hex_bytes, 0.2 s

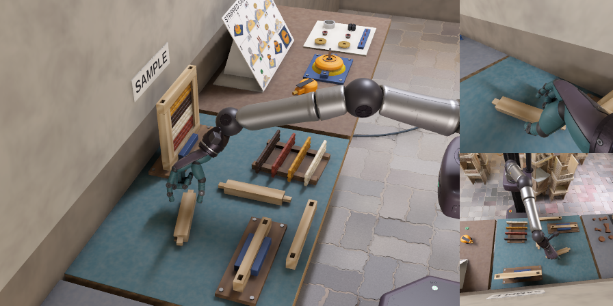R -142 1090 1266, -4 86 -51, -100 0 9, 39, tips 15 10 124, 15 84 125, 6 43 74, -10 40 66, -21 39 60. Base. Camera 1999, -1 60 80, 100 2 0

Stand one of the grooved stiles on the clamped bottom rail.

7FA7FE808800800800970800800800800800800800800800800800800800800800800800800
